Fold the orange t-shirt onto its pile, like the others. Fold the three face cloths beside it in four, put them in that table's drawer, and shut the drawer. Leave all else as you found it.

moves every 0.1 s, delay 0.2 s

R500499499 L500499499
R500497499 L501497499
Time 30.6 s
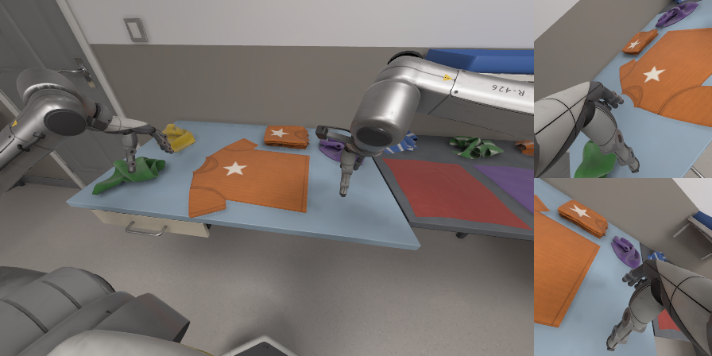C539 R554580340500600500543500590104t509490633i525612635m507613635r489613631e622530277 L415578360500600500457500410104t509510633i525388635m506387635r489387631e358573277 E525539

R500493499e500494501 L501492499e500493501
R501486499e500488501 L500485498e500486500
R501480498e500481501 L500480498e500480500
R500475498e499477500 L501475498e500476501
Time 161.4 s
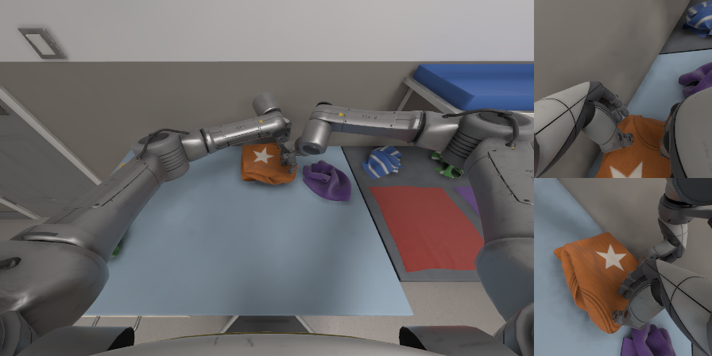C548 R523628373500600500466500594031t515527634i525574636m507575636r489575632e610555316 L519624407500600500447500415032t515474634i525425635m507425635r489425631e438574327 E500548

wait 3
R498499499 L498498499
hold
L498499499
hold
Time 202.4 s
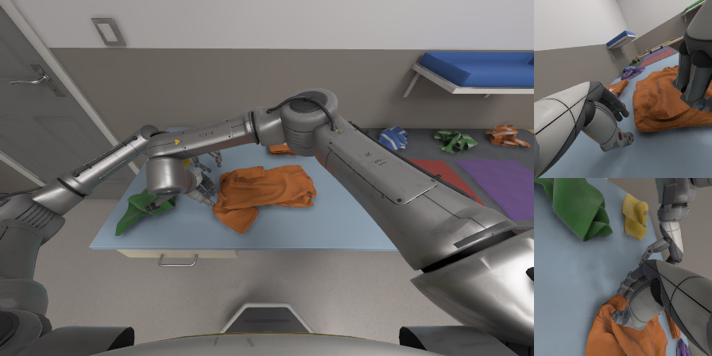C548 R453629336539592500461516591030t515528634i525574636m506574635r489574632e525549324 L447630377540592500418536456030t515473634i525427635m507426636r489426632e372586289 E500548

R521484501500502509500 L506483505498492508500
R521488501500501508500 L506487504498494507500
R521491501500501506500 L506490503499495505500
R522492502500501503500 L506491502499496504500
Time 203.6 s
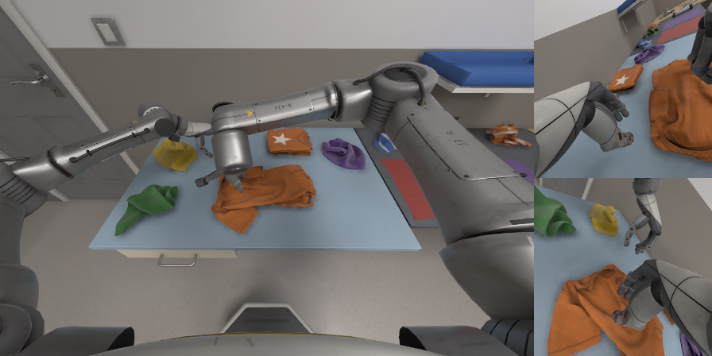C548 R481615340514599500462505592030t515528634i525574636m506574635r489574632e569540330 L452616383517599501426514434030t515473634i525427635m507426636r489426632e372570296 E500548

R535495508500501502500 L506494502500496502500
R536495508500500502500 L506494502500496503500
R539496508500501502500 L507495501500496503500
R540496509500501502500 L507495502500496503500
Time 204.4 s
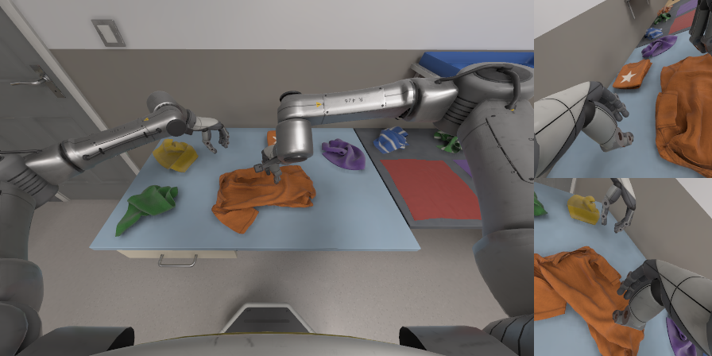C548 R509612347508600501464502593030t515528634i525574636m506574635r489574632e599538322 L456612385510600501432507427030t515473634i525427635m507426636r489426632e376569300 E500548

R547497512500500502500 L508496501500497503500
R548497512500500502500 L508497501500497503500
R550497513500501502500 L508497501500496503500
R550498513500501502500 L507498501500496503500
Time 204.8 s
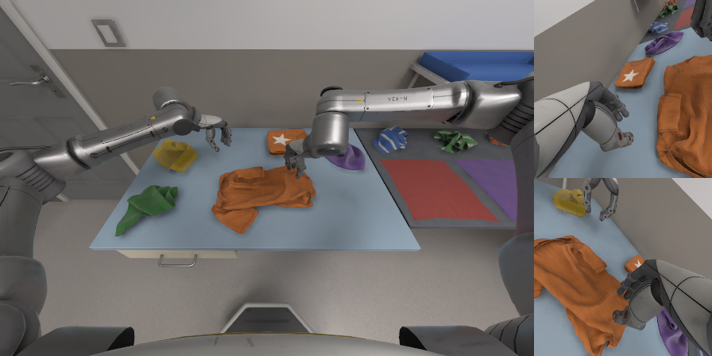C548 R528611352505600501464501593030t515528634i525574636m506574635r489574632e618537311 L458611386506600501435505424030t515473634i525427635m507426636r489426632e378569303 E500548

R552499514500501502500 L507498500500497502500
R552499514500501502500 L508498500500497502500
R543499511500501502500 L507498500500497502500
R532499508 L504499500500498502500
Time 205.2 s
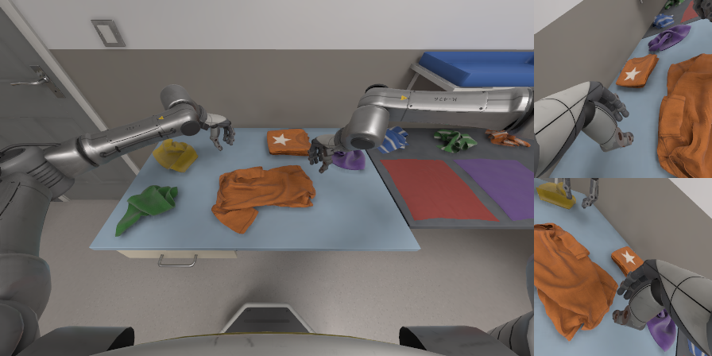C548 R549611358502600500465500594030t515528634i525574636m506574635r489574632e632536296 L461611387502600501439502420030t515473634i525427635m507426636r489426632e381569305 E500548

R516499504
L500500499
R499499499
hold
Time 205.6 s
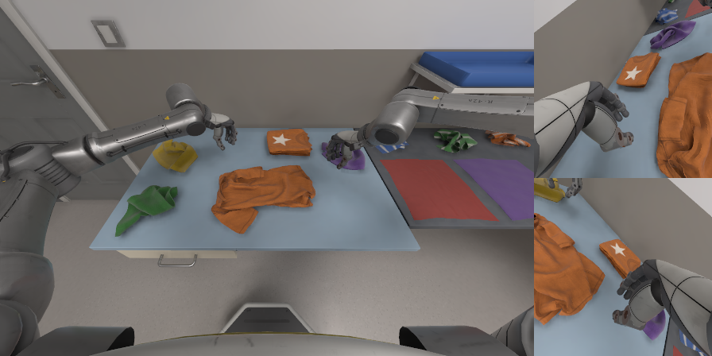C548 R563610362500600500466500594030t515528634i525574636m506574635r489574632e639536288 L463610388500600501442500419030t515473634i525427635m507426636r489426632e382569307 E500548

hold
hold
R499499499
R497499499 L498499499
hold
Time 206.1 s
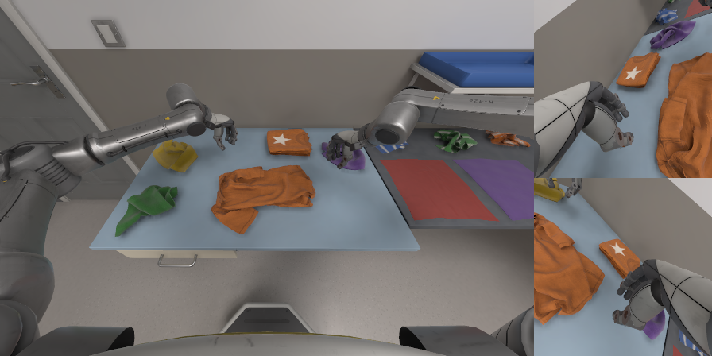C548 R563610362500600500466500594030t515528634i525574636m506574635r489574632e639536288 L463611387500600501442500419030t515473634i525427635m507426636r489426632e383569307 E500548

hold
hold
R494501504t500498500i500502500m500502500r500502500 L507501497499498500500t500502500i500498500m500498500r500498500
R488503510500499500500 L515503496499496500500t500503500i500497500r500497500
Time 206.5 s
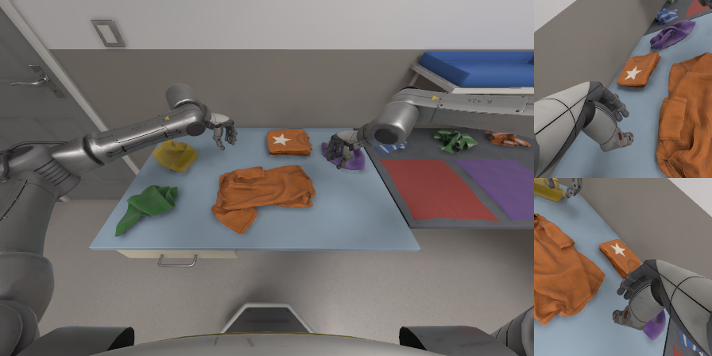C548 R563610362500600500466500594030t515528634i525574636m506574635r489574632e639536288 L463611387500600501442500419030t515473634i525427635m507426636r489426632e382569307 E500548

R482506516 L522507495498495501500m500498500
R479508520500499500500e480507526 L525509495498494501500
R478510520500498500500 L526510494498493501500
R479511518 L525511494498492501500e521508512
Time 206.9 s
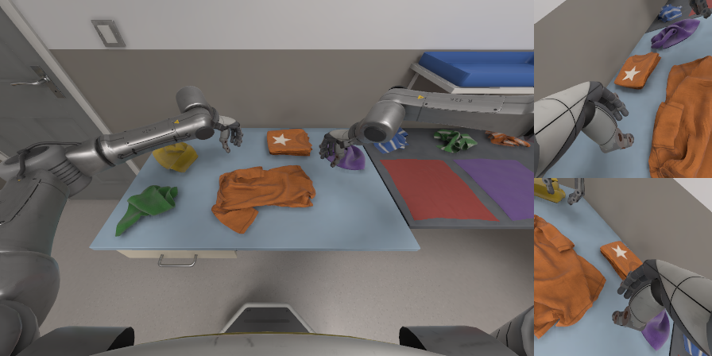C548 R556613369500600500465500594034t515526634i525576636m506576635r489576632e633538296 L471613386499600498448498415035t514475634i525424635m507424636r489423632e388572311 E500548

R480513516501498500500 L524513494498493501500
R482514515 L522514495498493501500
R484516513501498501500 L519516495498493501500
R485517512 L517516496498493501500
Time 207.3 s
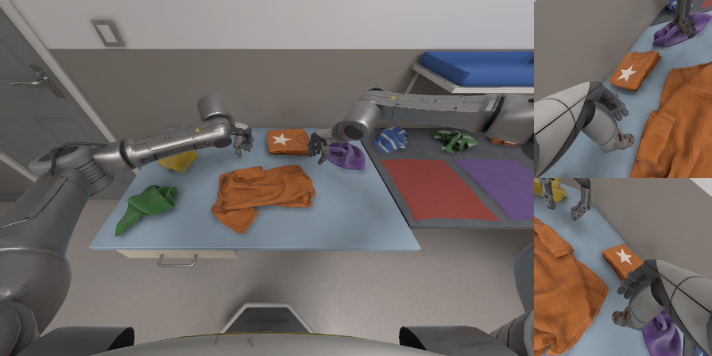C548 R549618376500600500462500593034t514526634i525576636m506576635r489576632e627541303 L480618384498600495456494410035t514475634i525424635m507424636r489423632e394574314 E500548

R487517510501499500500 L516517497498493501500
R488517508501499500500 L514517497498493501500
R490519507500499500500 L512518497499494501500
R491521505500499500500 L510519497499496501500
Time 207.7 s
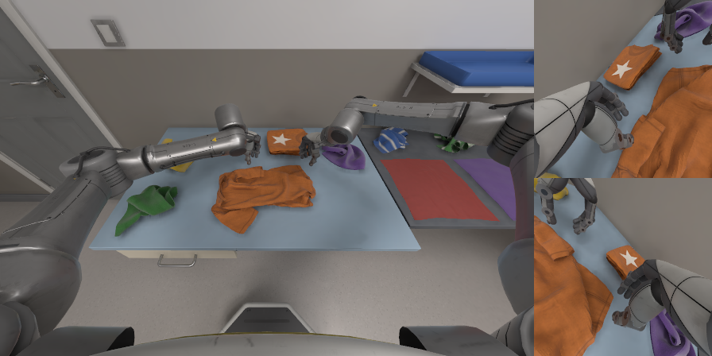C548 R543625381500600500461500592034t514526634i525576636m506576635r489576632e621547309 L487625383497600491466491406035t514475634i525424635m507424636r489423632e402579317 E500548

R493524504 L509522498500497500500
R494525503 L507523498500497500500
R495522502 L505520498500497500500
R497516501 L503514499
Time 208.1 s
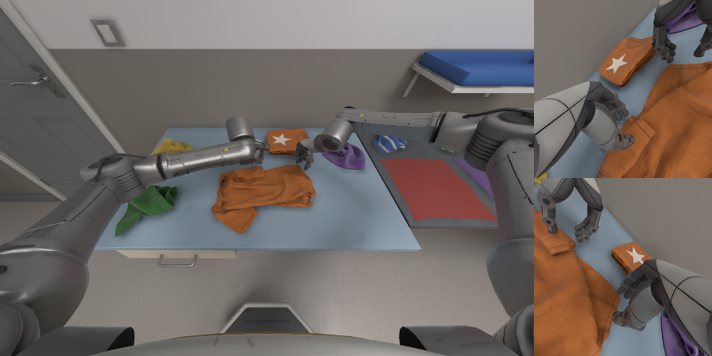C548 R539635384500600500460500591034t514526634i525576636m506576635r489576632e616553312 L492635382497599489472489405035t514475634i525424635m507424636r489423632e408585317 E500548

R499508499 L501507498
hold
hold
hold
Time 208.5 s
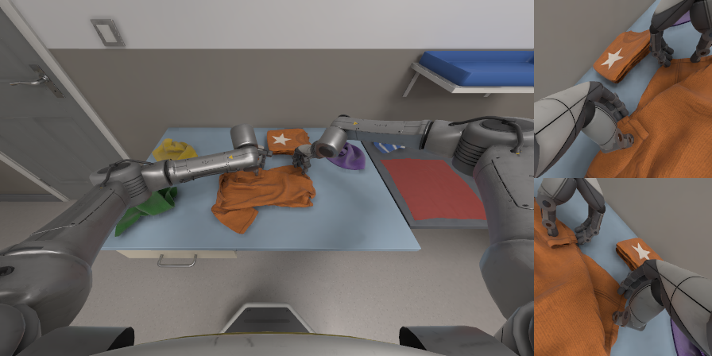C548 R538641384500600500460500592034t514526634i525576636m506576635r489576632e614557313 L493640381497599489474489404035t514475634i525424635m507424636r489423632e410589316 E500548

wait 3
R499500499
hold
R500501499
R500501499
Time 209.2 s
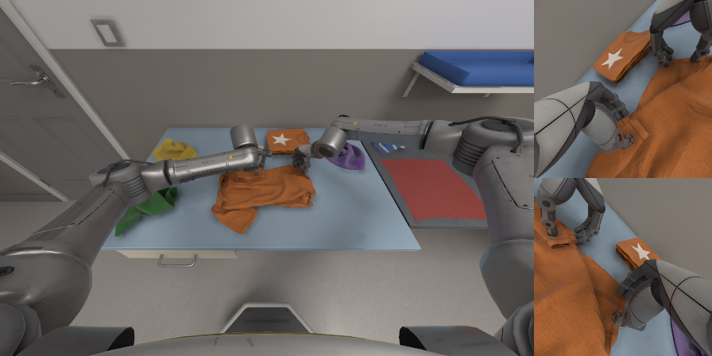C548 R538642384500600500460500592034t514526634i525576636m506576635r489576632e614558313 L493640382497599489474489404035t514475634i525424635m507424636r489423632e410589316 E500548

R499501498
R499501498
R499501499
hold
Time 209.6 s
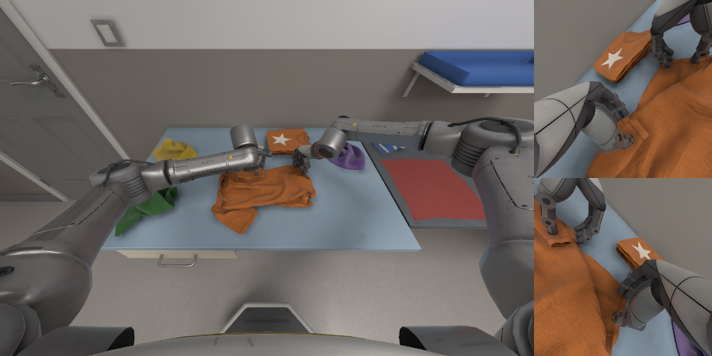C548 R538642384500600500460500592034t514526634i525576636m506576635r489576632e614558313 L493640382497599489474489404035t514475634i525424635m507424636r489423632e410589316 E500548

R499501499
hold
R500501499
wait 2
Rt500501500i500498500m500499500r500497500 L500500499t500498500i500502500m500502500r500503500
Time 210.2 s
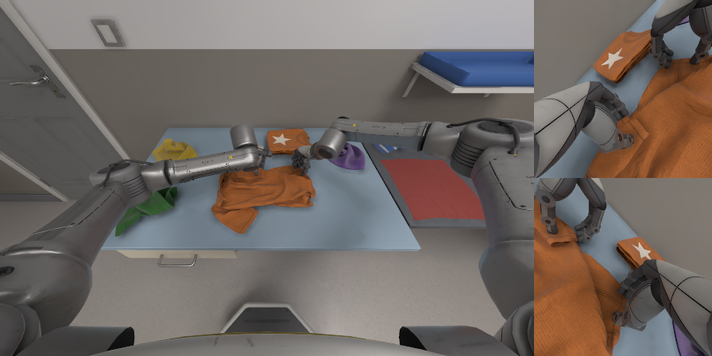C548 R538643385499600500460500592034t514526634i525575635m506576635r489576632e614558314 L493640382497599489474489404035t514475634i525424635m507424636r489423632e411589317 E500548

Rt501505500i500495500m500496500r500494500 L499500498t501495500i500505500m500506500r500506500
L499500497
Ri500495500m500496500r500494500 L499500497t501495500i500505500m500506500r500506500
Rt500503500i500495500m500496500r500494500 L499500497t501496500i500505500m500506500r500506500
Rt500503500i500495500m500496500r500494500 L499499497i500505500m500506500r500506500
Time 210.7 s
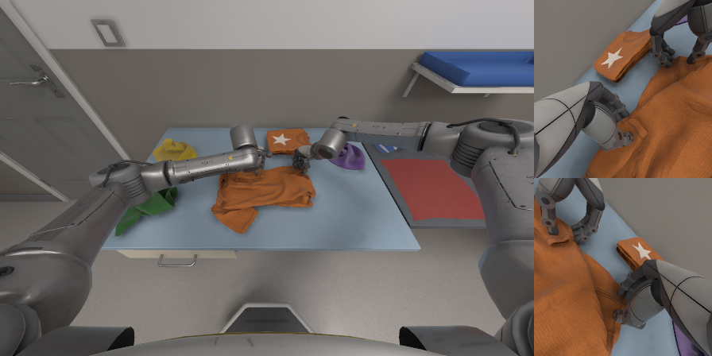C548 R538643385499600500460499592026t515530634i525571636m506572635r489571632e614558314 L493640381497599489474489404026t515471634i525428635m507429636r489428632e410589316 E500548

Ri500495500m500496501r500494500 L499499497t501497500i500505500m500506499r500506500e499497501
Rt501503501i500495500m500496501r500494500 L499500497t501496500i500505500m500506499r500506500
Rt501503500i500495500m500496500r500494500 Li500505500m500506500r500506500
R500502498t501504500i500494500m500495500r500494500 L500500497t501496500i500505500r500506499
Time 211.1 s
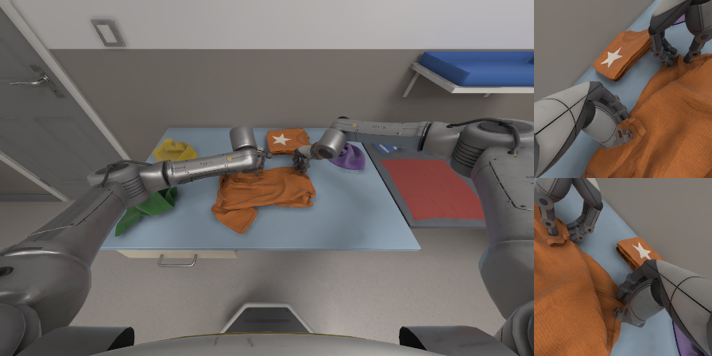C548 R538643385499600500460499592017t516533634i525565636m506566636r489562632e614558314 L493640380497599490474489404015t516467634i525435636m507437635r489437632e409589316 E500548

Rt501506500i500494500m500495500r500494499 Lt501496500i500506500m500505500r500506499
Ri500494500m500495500r500494499 Lt501496500i500506500m500506500r500506500
Rt501505500i500494500m500495500r500494500 Lt501495500i500506500m500506500
Rt501505500i500494499m500495500 Lt501494500i500507499m500506499r500505500
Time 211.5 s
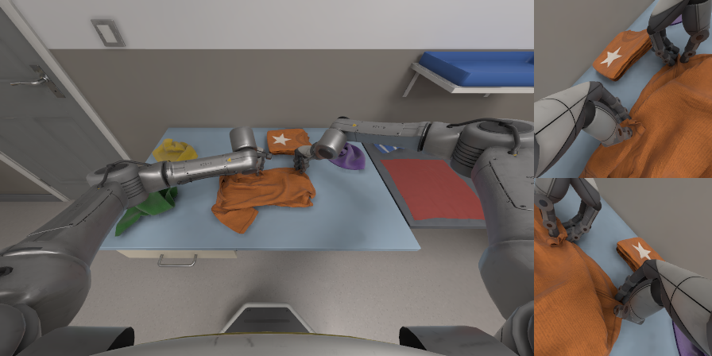C548 R538643385499600500460499592005t517539635i525558636m506560635r489555631e614559314 L493641380497599489474489404006t516464634i525441636m507443636r489444631e409589316 E500548

Rt501505500i500494499m500495500r500498500 Lt501493500i500507499m500505499
Rt501506500m500495500 Lt501489497i499507498m499505498
Rt501503499m500495500 Lt503472489i496516494m499510495
Rt502519493i497490496m500495497 Lt506457479i493523489m498515492
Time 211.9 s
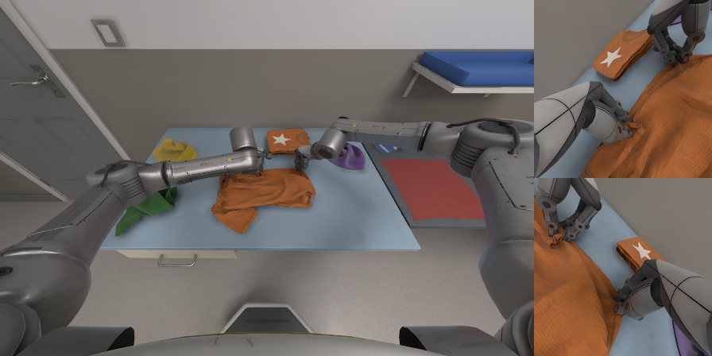C548 R538643385499600500460499592000t517540635i525554636m506556636r489551631e614559314 L493641380497599489474489404003t516464636i526445636m507445637r489448631e409589316 E500548

Rt504534485i495482492m499490495 Lt507454476i492525487m498516491
Rt507546475i493476487m499488492 Lt506454476i491523488
Rt506545476 Lt507454476
Rt506543476 Lt507454476i492524487
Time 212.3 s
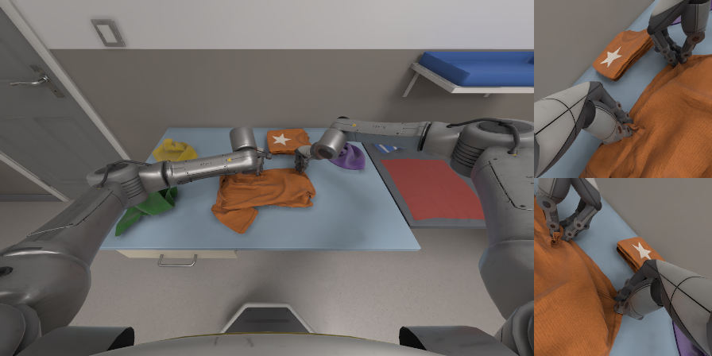C548 R538643385499600500460500592000t517542635i525554636m506554635r489551631e614558314 L493640380497599489474489404000t516463635i526447635m509445637r489448631e409589316 E500548

Rt506542476 Lt507454476
Rt506541476 Lt507454476
Rt506541477m502489494 Lt506454476
Rt506541477 Lt506454476
Rt506541477 Lt506454476
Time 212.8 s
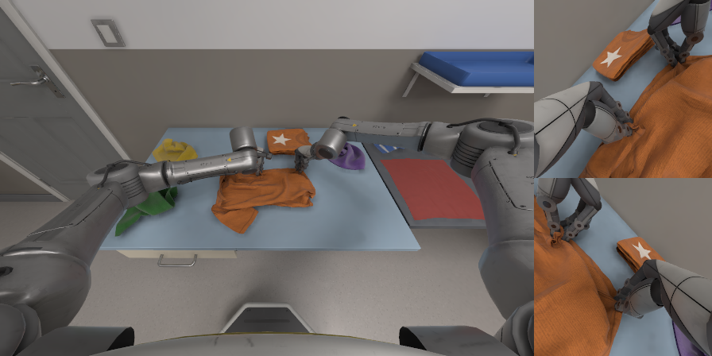C548 R539643385499600500460500592000t518545634i526554636m504553634r489551631e614559314 L493640380497599489474489404000t516462635i526446636m509445637r489448631e409589316 E500548

Rt506541477 Lt506454476
R499501498t506541477 L499498499t506454476
R499498498500501499500t506541477 L498494500501499500500t506454476
R499495497500502499500t506541477 L497487502501498500500t506454476
R500490497500503500500t506541477 L494480502501498499500t506454476
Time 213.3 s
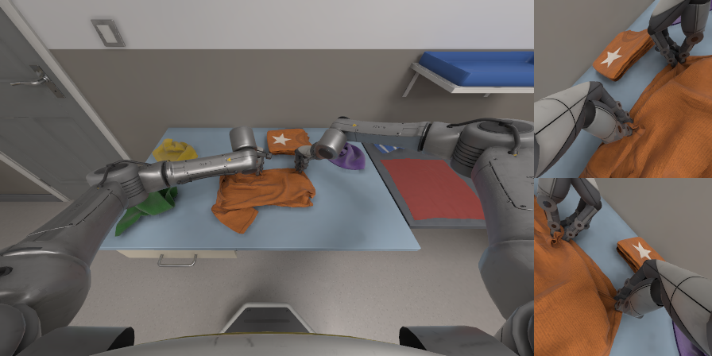C548 R538643384500600500460500592000t518545634i526555636m505553635r489551631e614558314 L492640380497599490475489404000t516462635i526446636m509445637r489448631e409589316 E500548

R501486497500504500500t506541477 L492476502501497499500t506454476
R501485496500504499500t506540477 L490476501501497500500t506454476
R501486496499505499500t506540477 L489476500501497500500t506454476
R501487497498505499500t506540477 L487477500500497500500t506455476
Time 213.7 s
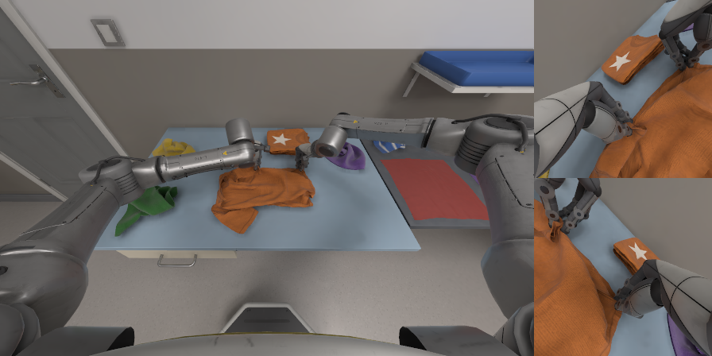C548 R539638383500600500465500594000t518545634i526555636m505553635r489551631e615555313 L489631381498600491478491403000t516461635i526446636m509445637r489449631e406585317 E500548

R501487497497505499500t506540477 L483479499498496501500t506455476
R503488497497506499500t506540477 L481480499498496500500t506455476
R505489497497506499500t506540477 L478481498498496500500t506455476
R505489497497505499500t506540477 L478481498498496501500t506455476e487485498
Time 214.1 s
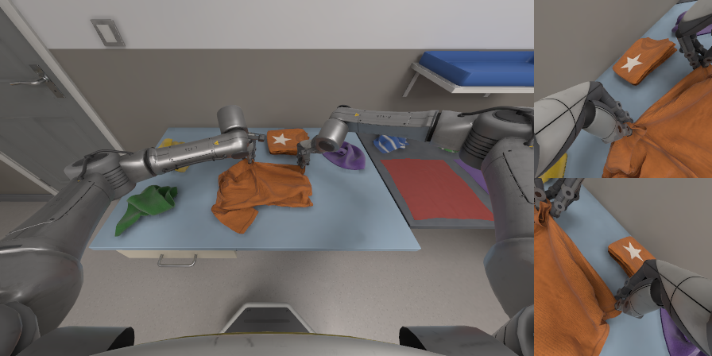C548 R540633382501600496473504596000t518545634i526555636m505553635r489551631e615552313 L483622381499599490484490402000t516461635i526446636m509445637r489449631e402580316 E500548

R505489497496505499500t506540477 L478480498498496501500t506455476
R507489497496506498500t505540477 L481480498498496501500t506455476
R507489496497506498500t505540477 L483479498498496501500t506455476
R508488495497505498500t505540477 L484478497498497501500t506455476
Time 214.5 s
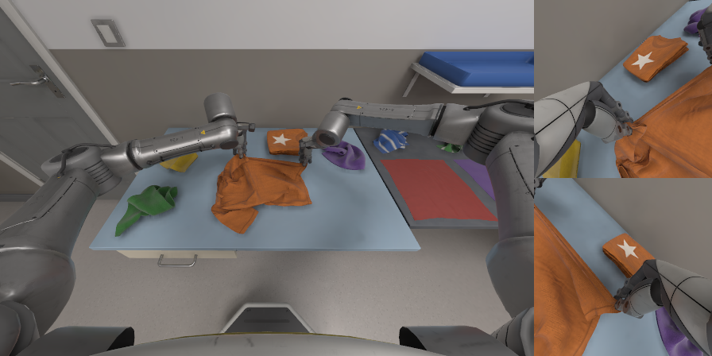C548 R541628381501600491480509598000t518545634i526555636m505553635r489551631e614549314 L475614380500599487489487401000t517461635i527446636m509445637r489449631e397575315 E500548

R505487493497505499500t505540477 L488477495498497501500t506456476
R505486491497505499500t505540477 L490476493498497501500t506456476
R505486490497505499500t505540477 L489476491498497501500t506456476
R505485489496505499500t505540477 L490476490498498501500t506456476
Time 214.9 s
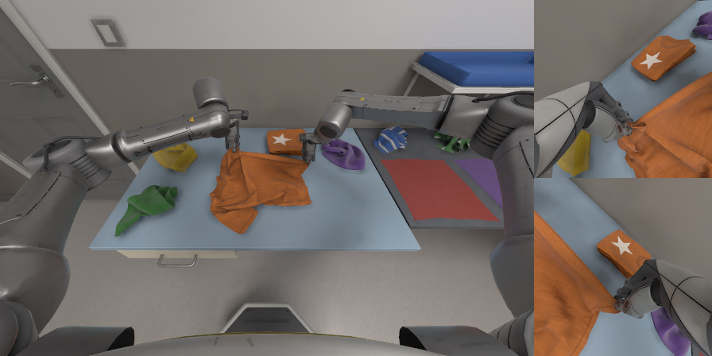C548 R543624379501599487487513598000t518545634i526555636m505553635r489551631e615546313 L471607379500599485493485401000t517460635i526446636m509444637r489449631e394571315 E500548

R505485487496505499500t505540477 L491475488498498501500t506456476
R505484486497505499500t505540477 L492474487497497501500t506456476
R505484485497505499500t505540477 L493475487497497500500t506456477
R505487487497504499500t505540477 L495479489t506456477
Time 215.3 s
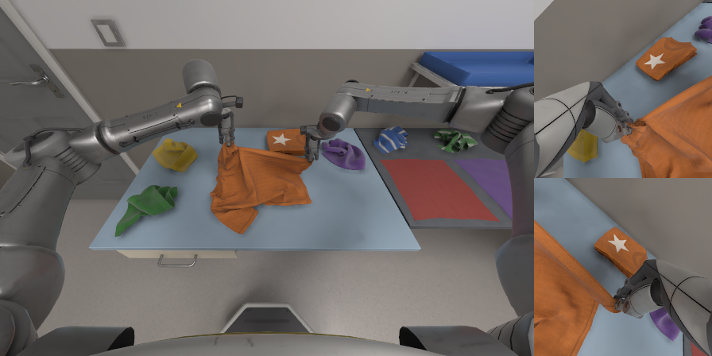C548 R544616373500598482495518598000t518546634i526555636m505553635r489551631e617541311 L468596373500598482497482402000t517460635i527446636m509445637r489449631e391564314 E500548

R505491490498503499500t505540477 L496483492499499501500t506456477
R504496494499502499500t505540477 L496490495t506457476
Rt505540477 Lt506457476
R503501499t505540477 Lt506457476
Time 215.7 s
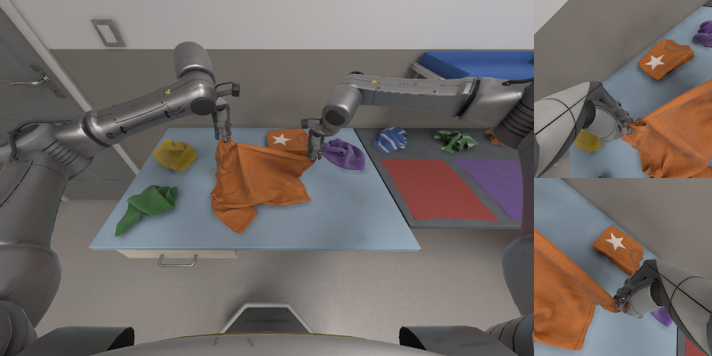C548 R544612370499598480500520598000t518546634i526555636m505553635r489551631e618538310 L467590370501598480499480402000t517459635i527446636m509444637r489449631e391561314 E500548

Rt505540477 Lt506457476
Rt505540477 Lt506457476
Rt505540477 Lt506457476
Rt505540477 Lt506457476
Rt505540477 Lt506457476
Rt505540477 Lt506457476
R504501499t505540477 Lt506457476
R503496497t505540477 L500496498500499501500t506457476e502495502
R502490495499500499500t505540477 L503493495499499501500t506457476
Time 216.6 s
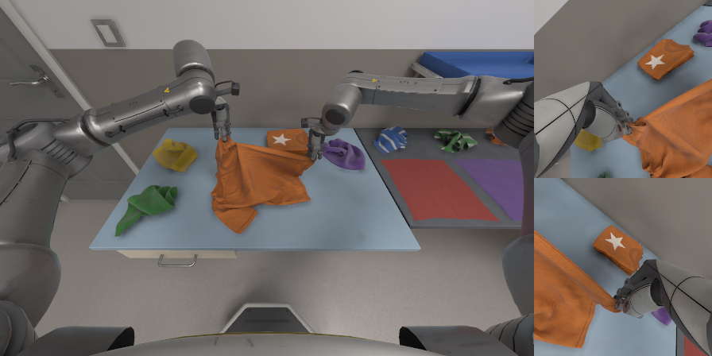C548 R544611369499598479500521598000t518546634i526555636m505553635r489551631e618538310 L467589370501598480499480402000t517459635i527446636m509444637r489449631e390561314 E500548

R502483491t505540477 L506489492t506457476
R501478489499500499500t505540477 L507487489499500501500t506457476
R501475488499500499500t505540477 L506485488499500501500t506457476e503485503
R501475487498500499500t505540477e499494499 L504484487498500501500t506457476e500476501
